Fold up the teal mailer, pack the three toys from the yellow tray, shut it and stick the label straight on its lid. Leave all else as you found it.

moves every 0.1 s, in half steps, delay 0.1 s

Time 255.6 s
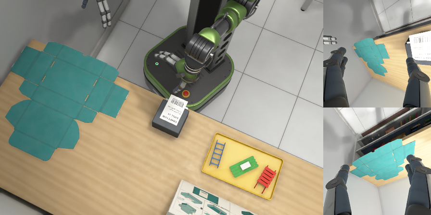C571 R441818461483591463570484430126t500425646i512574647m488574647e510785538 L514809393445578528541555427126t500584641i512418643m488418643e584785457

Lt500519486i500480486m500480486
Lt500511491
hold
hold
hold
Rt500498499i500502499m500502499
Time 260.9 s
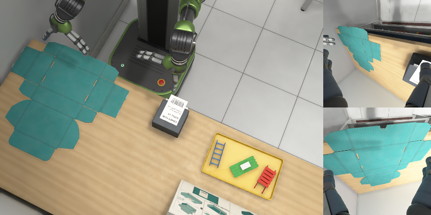C571 R408841433499593462592486462126t500402630i512597632m488597632e440807527 L501830400437577505565557450126t500598631i512403632m488403632e540806483

R500572395532502502500t500503502i500496502m500496502 L454492419521506521500t500489508i500512508m500512508
R499572399530504502500t500503501i500497501m500497501 L454490419521506521500t500496502i500503502m500503502
R500570409528504504500t500502500i500497501m500497501 L454488423521506523500t500487506i500510505m500510505
R498568435520502503500t500502501i500497502m500497502 L453486425519506521500t500498502i500501501m500501501
R497566459t500507504i500494503m500494503 L455488428519504521500t500487506i500510505m500510505
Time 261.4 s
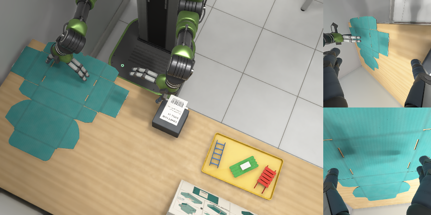C571 R407857412496599484591497458126t500407633i512592635m488592635e436803497 L490828383426564520553574458126t500582640i512417640m488417640e536805458

R496556481t500520510i500485508m500485508 L458488434518504518500t500504499i500499500m500499500
R501542492500500500500t500504502i500496502m500496502 L463490443516504516500t500503498i500499500m500499500
R520524501t500509504i500492504m500492504 L472492456513504512500
R542512505t500490495i500507496m500507496 L480494469509502509500
R559510508t500491496i500507496 L488496484t500501500
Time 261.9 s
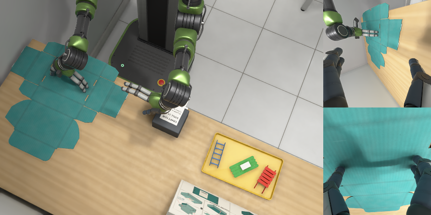C571 R408866407495599487591499458126t500416638i512583640m488582640e436802493 L482826370420551530541585467126t500583640i512417642m488417642e533800441

R567508509t500491496i500509496 L495498493
R569504509i500504498m500502499
R569502509t500505503i500497502m500498502
R567500509t500515508i500488506m500491505
R567502509500502500500t500526512i500480509m500482508
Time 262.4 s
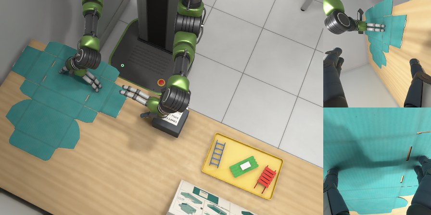C571 R422867408495599487591499458126t500407634i512590636m488588638e440802495 L481826368419550531540586468126t500584640i512417641m488417641e533800440

R567504509t500530512i500478509m500480508
R569508511t500520508i500487506m500490504
R571512511t500507503i500497502m500502499
R571516511t500498500i500504499m500510496
R571516511t500495498i500506497m500511495
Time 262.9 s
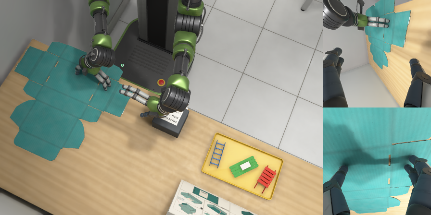C571 R436865409495599486590498457126t500423642i512577642m488573644e443802494 L481826368419550531540586468126t500584640i512417641m488417641e533800440

R567516511t500494498i500507497m500510496
R547512510t500496498i500506498m500507497
Rt500498499i500504499m500506498
R509508507t500499499i500503499m500504498
hold
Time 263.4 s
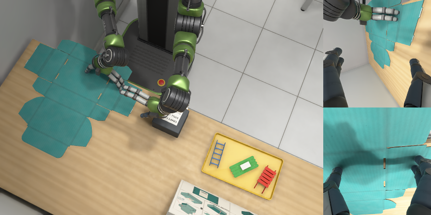C571 R446867410495599487591499458126t500412637i512587638m488586639e446802494 L481826368419550531540586468126t500584640i512417641m488417641e533800440

Rt500499500
Rm500502499
Ri500501499
L499498504
Ri500502499
L499498504
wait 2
R491486507
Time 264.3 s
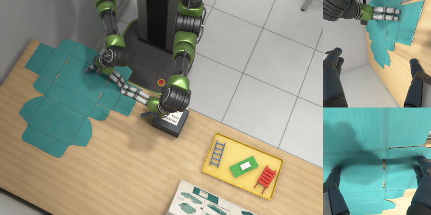C571 R447867410495599487591499458126t500410636i512589637m488589638e446802494 L481826368419550531540586468126t500584640i512417641m488417641e533800440

R476470511
R443468521498502498500
R407478530t500499499m500501499
R384490535
R411496529
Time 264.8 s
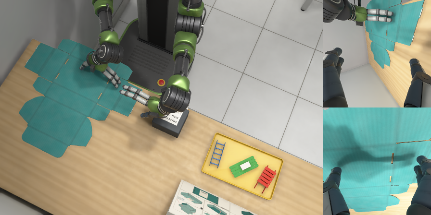C571 R436863413496599487590498457126t500410636i512589637m488589637e442804500 L481826368419550531540586468126t500584640i512417641m488417641e533800441

R454498516
hold
hold
R481498508500500500500
R454496514
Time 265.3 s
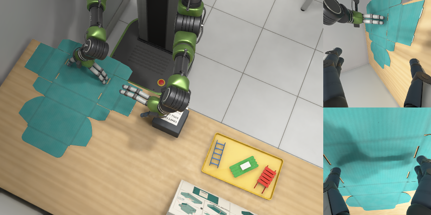C571 R428862416496599486590498457126t500410636i512589637m488589637e440804502 L481826368419550531540586468126t500584640i512417641m488417641e533800441

R416496525
R389496534
R372498540498502500500
R368498541
R368498539
